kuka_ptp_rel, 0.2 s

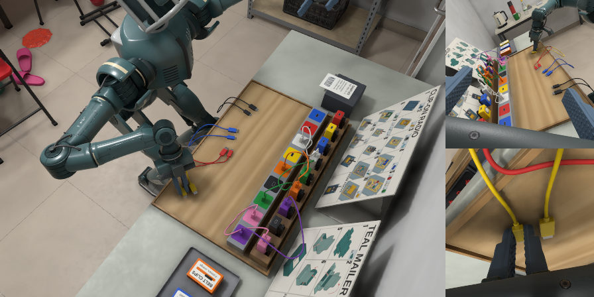R joints 117 84 -107 134 -107 92 -100, 384 -372 25, 38 -24 -89, 53 85 -1, 12. L joints 110 58 -86 61 -11 96 -105, 477 287 305, -7 -98 -19, -77 18 -61, 110. Torso joints 204. Base. Camera 774 -768 1081, -29 47 -84, 85 52 0

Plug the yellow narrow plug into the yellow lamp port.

R: PTP_REL {A1 1.16, A2 -1.16, A3 1.70, A4 -0.91, A5 2.74, A6 1.89, A7 0.25}
R: GRIP(0.0)
L: PTP_REL {A1 -0.02, A2 -0.01, A3 0.00, A4 -0.05, A5 0.00, A6 0.03, A7 -0.02}
